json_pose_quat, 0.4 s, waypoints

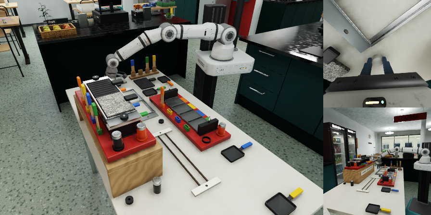R 109 -786 19, -4 -20 -98, 97 -22 0, 30. Base. Camera 1370 -705 719, -81 17 -56, 21 98 0
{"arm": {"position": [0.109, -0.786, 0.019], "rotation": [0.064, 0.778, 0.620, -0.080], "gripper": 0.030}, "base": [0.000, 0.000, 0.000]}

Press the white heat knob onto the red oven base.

{"arm": {"position": [0.121, -0.745, 0.055], "rotation": [0.059, 0.818, 0.566, -0.085], "gripper": 0.000}}
